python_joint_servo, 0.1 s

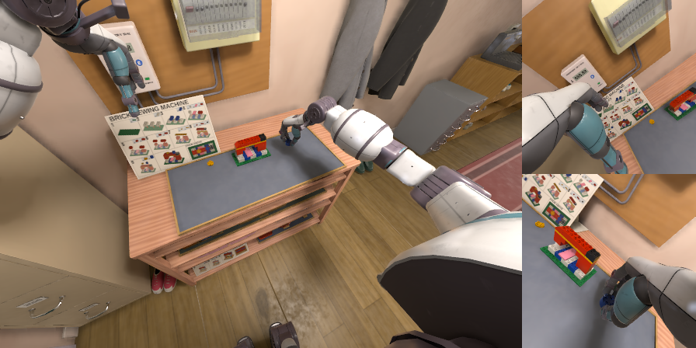R joints 48 50 -34 88 57 -57 1, 766 -392 878, 0 0 -100, 95 32 0, 21, tips 22 38 153, 35 80 154, 9 79 154. L joints 87 39 -49 115 52 -105 55, 687 129 1250, 0 0 -100, -100 0 0, 119, tips 22 14 152, 30 -130 154, 6 -130 154. Torso joints 528. Camera 149 -26 1497, 59 -21 -78, -33 -94 0
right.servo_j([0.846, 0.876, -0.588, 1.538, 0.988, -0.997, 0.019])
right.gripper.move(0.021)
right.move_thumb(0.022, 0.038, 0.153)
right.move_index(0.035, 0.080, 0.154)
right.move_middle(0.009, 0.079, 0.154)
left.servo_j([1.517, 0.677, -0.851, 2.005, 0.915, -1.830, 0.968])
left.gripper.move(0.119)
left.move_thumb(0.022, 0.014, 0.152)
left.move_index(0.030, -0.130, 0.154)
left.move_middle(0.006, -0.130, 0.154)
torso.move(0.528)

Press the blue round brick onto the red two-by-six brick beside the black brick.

right.servo_j([0.894, 0.811, -0.598, 1.596, 0.804, -1.105, 0.279])
right.gripper.move(0.007)
right.move_thumb(0.026, 0.071, 0.139)
right.move_index(0.032, 0.063, 0.148)
right.move_middle(0.008, 0.064, 0.147)
